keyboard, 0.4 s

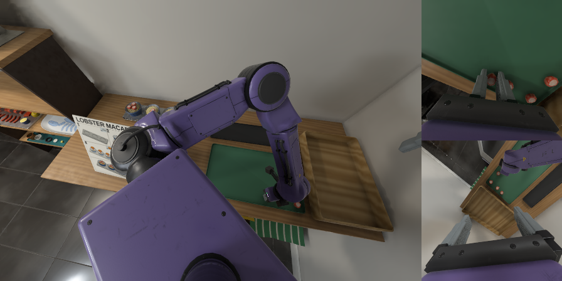R 419 239 89, 0 100 0, -66 0 75, 94. L 262 669 94, 0 100 0, 98 0 18, 23. Base. Head 49 60. Camera 1517, 0 87 50, 100 0 0

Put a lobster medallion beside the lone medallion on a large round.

L> a24 r61 w27 q5 x5
